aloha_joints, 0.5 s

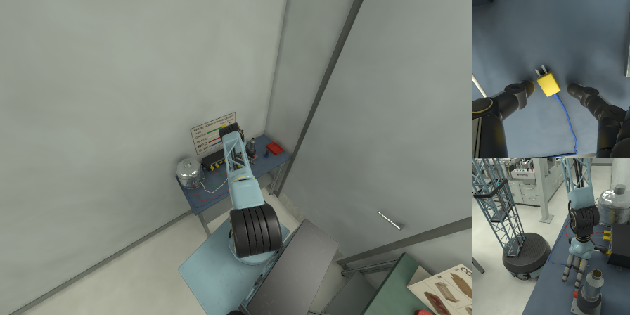R joints 36 91 -19 59 40 32 45, 614 -564 24, 6 -3 -100, -42 -91 0, 49, tips 0 -37 176, 30 124 157, 0 35 178, -30 125 157. Torso joints 923. Camera -6 146 1221, 45 -48 -75, -72 -69 0
[0.625, 1.594, -0.334, 1.037, 0.699, 0.553, 0.791, 0.32, 0.000, -0.037, 0.176, 0.030, 0.124, 0.157, 0.000, 0.035, 0.178, -0.030, 0.125, 0.157, 0.923]

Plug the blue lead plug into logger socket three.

[0.647, 1.601, -0.306, 1.014, 0.655, 0.559, 0.670, 0.20, 0.000, -0.028, 0.175, 0.030, 0.119, 0.162, 0.000, 0.023, 0.176, -0.030, 0.120, 0.162, 0.923]
